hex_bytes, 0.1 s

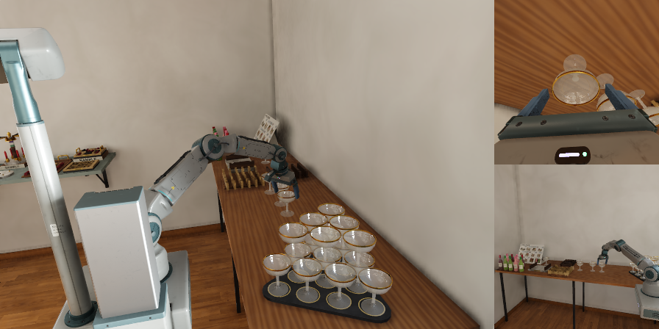R 147 619 1412, 19 95 23, -74 -1 67, 110. Base. Camera 729, -2 31 95, 100 6 0

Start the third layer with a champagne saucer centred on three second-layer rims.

80D800823800800800005800800800
